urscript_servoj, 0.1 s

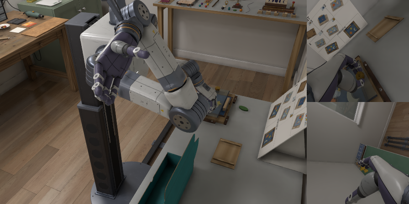R joints 79 13 14 131 108 107 -96, 301 -533 644, 66 -75 5, -62 -58 -53, 96, tips 15 -12 123, 21 106 124, 4 106 125, -13 107 122, -28 104 102. L joints -5 35 -26 134 11 -78 31, 393 173 51, 0 1 -100, -98 20 0, 19, tips 17 -30 124, 24 -63 125, 6 -64 125, -9 -41 57, -21 -41 52. Torso joints 720. Base. Camera 524 -985 940, -27 76 -59, 95 31 -3
servoj([1.3805, 0.2248, 0.2465, 2.2911, 1.8830, 1.8635, -1.6688]) # right
rq_move(0) # right
set_thumb([0.015, -0.012, 0.123]) # right
set_index([0.021, 0.106, 0.124]) # right
set_middle([0.004, 0.106, 0.125]) # right
set_ring([-0.013, 0.107, 0.122]) # right
set_little([-0.028, 0.104, 0.102]) # right
servoj([-0.0849, 0.6078, -0.4489, 2.3338, 0.1853, -1.3547, 0.5384]) # left
rq_move(205) # left
set_thumb([0.017, -0.030, 0.124]) # left
set_index([0.024, -0.063, 0.125]) # left
set_middle([0.006, -0.064, 0.125]) # left
set_ring([-0.009, -0.041, 0.057]) # left
set_little([-0.021, -0.041, 0.052]) # left
set_torso([0.720])
set_base([0.000, 0.000, 0.0000])

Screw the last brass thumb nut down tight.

servoj([1.3811, 0.2253, 0.2474, 2.2909, 1.8834, 1.8636, -1.6694]) # right
servoj([-0.0779, 0.6635, -0.4388, 2.3239, 0.2934, -1.2831, 0.4653]) # left
rq_move(246) # left
set_thumb([0.015, -0.049, 0.118]) # left
set_index([0.022, -0.055, 0.123]) # left
set_middle([0.006, -0.053, 0.121]) # left
set_ring([-0.010, -0.042, 0.056]) # left
set_little([-0.021, -0.041, 0.051]) # left
set_base([0.000, 0.000, 0.0002])
